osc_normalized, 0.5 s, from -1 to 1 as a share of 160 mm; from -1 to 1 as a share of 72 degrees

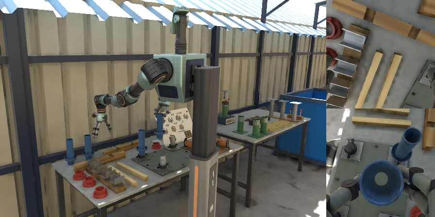R 372 -312 327, 5 49 -87, 100 -9 0, 39, tips 0 -28 145, 12 27 147, -12 28 147. L 617 42 252, 0 0 -100, 0 -100 0, 126, tips 0 75 145, 12 -74 147, -12 -74 147. Base. Camera -654 1353 827, 50 -84 -22, -86 -52 1

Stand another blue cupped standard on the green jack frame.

[0.022, -0.017, -0.015, 0.001, 0.003, 0.000, 0.62, 0.000, 0.000, 0.000, 0.000, 0.000, 0.000, 0.000, 0.000, 0.000, 0.026, -0.021, -0.014, 0.000, 0.002, 0.000, -1.00, 0.000, 0.000, 0.000, 0.000, 0.000, 0.000, 0.000, 0.000, 0.000, 0.576, -0.505, -0.187]
